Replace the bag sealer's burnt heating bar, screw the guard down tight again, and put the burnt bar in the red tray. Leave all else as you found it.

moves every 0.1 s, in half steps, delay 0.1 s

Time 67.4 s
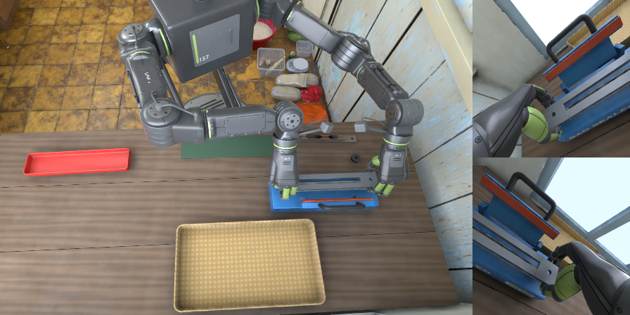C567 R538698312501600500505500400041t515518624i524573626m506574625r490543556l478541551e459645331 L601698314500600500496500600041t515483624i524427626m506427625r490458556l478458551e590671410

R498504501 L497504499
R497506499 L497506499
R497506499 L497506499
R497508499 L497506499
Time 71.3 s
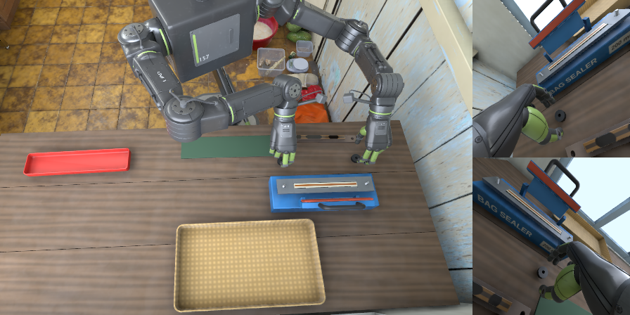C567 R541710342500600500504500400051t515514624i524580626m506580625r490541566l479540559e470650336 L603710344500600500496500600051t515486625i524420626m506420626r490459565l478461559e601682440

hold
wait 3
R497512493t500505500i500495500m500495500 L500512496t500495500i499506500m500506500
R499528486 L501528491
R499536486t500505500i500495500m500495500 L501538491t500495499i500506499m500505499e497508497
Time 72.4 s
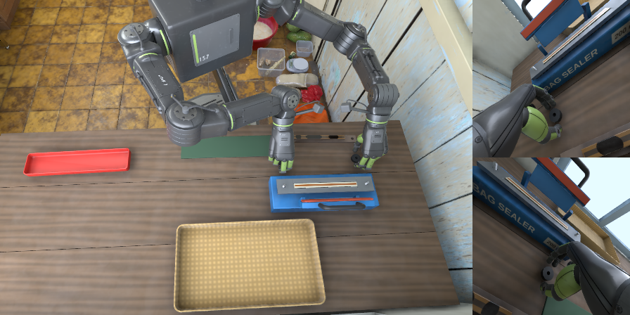C567 R541718339500600500504500400039t515520624i524573626m506574625r490540566l478539559e470654335 L604719342500600500496500600037t515479624i524428625m506427625r490460566l478461559e600685440

Rt500498501i500502501m500501501r500500501l500500501 Lt499503501i500497501m500498501r500500501l500500501
Rt500496501i500503501l500500501
Rt499493501r500500501 Lt499505501
Rt499502501i500495500m500495500 Lt499497501i500506500m500505500
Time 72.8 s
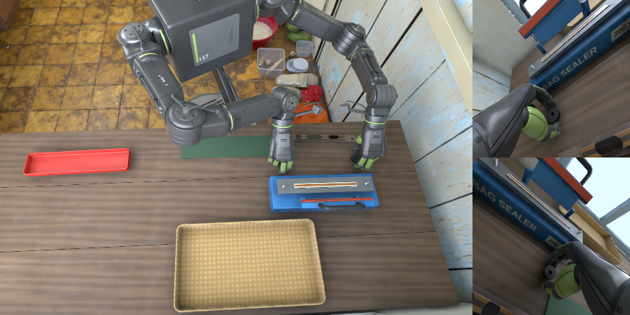C567 R541720339500600500504500400033t515524624i523571625m506572625r490540566l479539560e470655335 L604720342500600500496500600035t515477624i524428626m506427626r490460566l479461560e600686440

Lt500496500
Rt500505500i500494500m500495500 Lt500495500i500507500m500506500
Rt500506500i500494500m500495500 Lt500494500i500506500m500506500
R497504499t500507500i500494500m500495500 Li500506500m500506500
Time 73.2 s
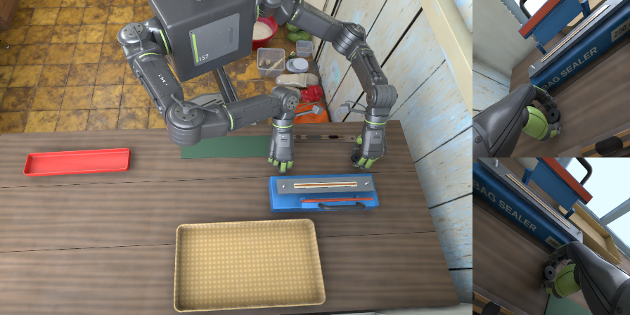C567 R541720340500600500505500400028t515524625i523566626m506567625r490540566l479539560e470655335 L604720342500600500496500600028t515476625i524434626m506433626r490460566l479461560e600686440

Rt500504500i500494500m500495500 Lt499499499i500502499m500506499
Rt500507498i500497499m500498499 Lt500496499i500503499m500501499
Rt501515496i499495498m500496498r500500498l500500498 Lt500488497i499506498m500503498r500500498l500500499
R497502499t502523493i499492497m500493496r500500497l501500497 L498502501t501479495i499509497m500506497r500500497l500500497
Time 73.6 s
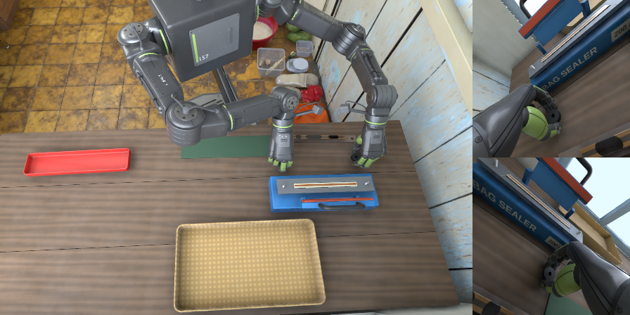C567 R541719340501600501505501400024t515524625i524562626m506564626r490540566l479539560e470655335 L604720342500600500496500600025t515476625i524436626m506437626r490460566l479461560e600686440

R497482499t502524493i498491497m499492497r500500497 L498484501500498500500t502475493i498511497m500509497r500500497l501500497
R497458497498498501500i498489496m499490496r500500497l501501497 L497458497500496500500r500500497
R495428493498490501500r500500497 L497426493498490501500m499509496r500500497l501499498
R495410487500482500500r500500497l500500498 L495408487500482500500t502479494i498513496m499510496r500500497l501500498
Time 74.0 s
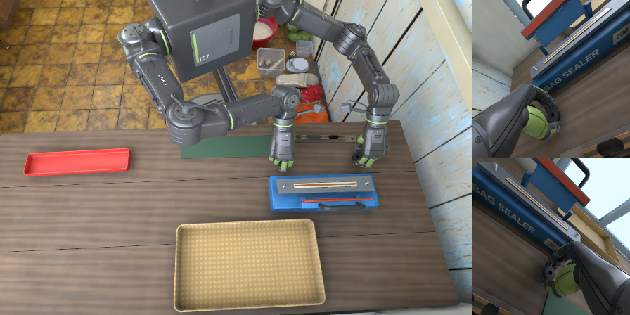C567 R541714339500600500506500400021t515527624i524563626m506564625r490540562l479540556e469650335 L604714341500600500493500600022t515473624i524437626m507437626r490460562l479460557e601683438

R494400481500476500500r500500497l500500498 L494400479499476498500r500500497l500500498
R495404470500472500500 L492404469499472498500r500500497l500500498
R492424447500468500500r500501497l500501498 L490424448500466500500
R489448425500466500500 L488446425500464500500r500499498l500499498
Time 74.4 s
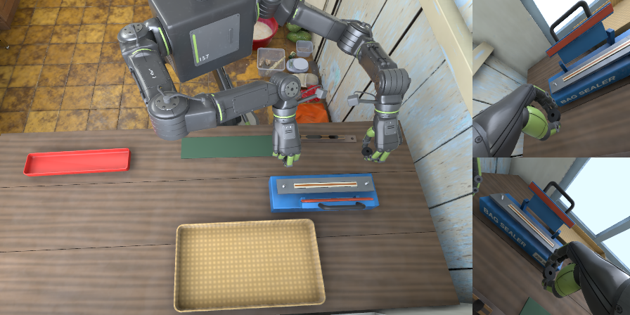C567 R540696334500600500522500402021t515527625i524563625m506564625r490540559l479540554e462642333 L603697337500600500478500597021t515473624i524437626m506437625r490460559l479460554e600677431

R486474417500468500500 L485472413500466500500
R488490421500472500500r500501499l500501499 L487490419500470500500
R492498441499480498500 L491498439499480498500r500499499l500499499
R494498464 L493498462499492498500
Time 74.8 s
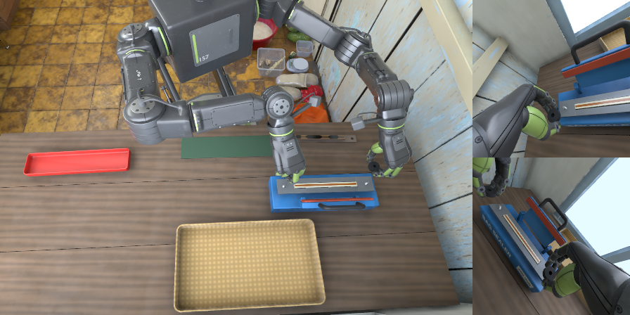C567 R539689317499600500544500410021t515527625i524563625m506564625r490541557l478541552e451641329 L601690320499600500454499589021t515473624i524437626m506437625r490459558l479459552e592670412

R496498484500498500500r499501499l500501499 L496498484
Lr499499499l500500499
R498498501
L498498501
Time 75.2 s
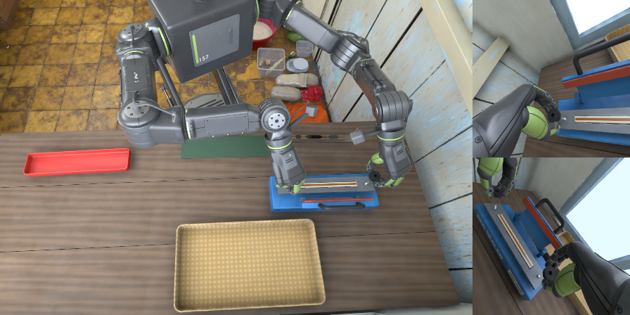C567 R538690312500600500548501412021t515527625i524563625m506564625r490542556l478542551e449642329 L600690314500600500451500587021t515473624i524437626m506437625r490458557l478458551e589668407

hold
hold
hold
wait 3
R501512502 L500512500
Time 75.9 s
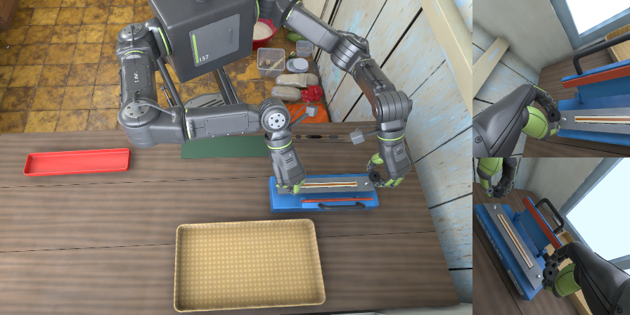C567 R538690312500600500547500412021t515527625i524563625m506564625r490542556l478542551e449642329 L600690314500600500451500587021t515473624i524437626m506437625r490458556l478458551e589668407

R501528502 L500528500
R501536502 L502534499
R501532502 L499532498
R501524502 L498524501e501508504
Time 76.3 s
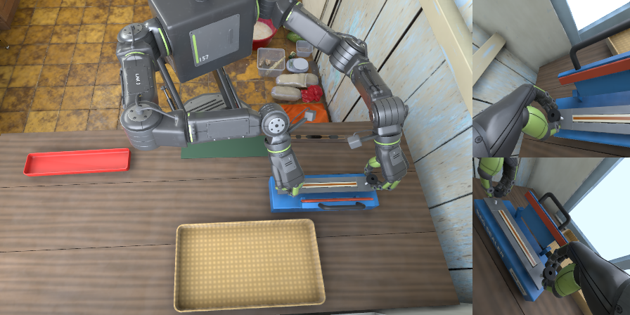C567 R539696312500600500547500412021t515527625i524563625m506564625r490542556l478542551e449645328 L601697314500600500451500587021t515473624i524437626m506437625r490458556l478458551e588672408

R499518503 L498518501
R499514503 L498512501
R498512501 L498512501
R498508501 L498506501t503478493r500499500
